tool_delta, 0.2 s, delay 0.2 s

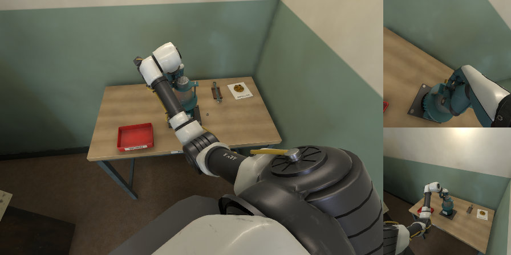R -86 511 601, 0 100 0, 0 0 100, 0, tips 17 34 106, 19 56 107, 7 43 69, -10 40 61, -21 40 55. Base. Head -36 54. Camera 732, 0 81 59, 100 0 0

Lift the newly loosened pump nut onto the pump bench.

R500501492500500480499t502512494i503487493m500500496r500501496l500501497 B500500500
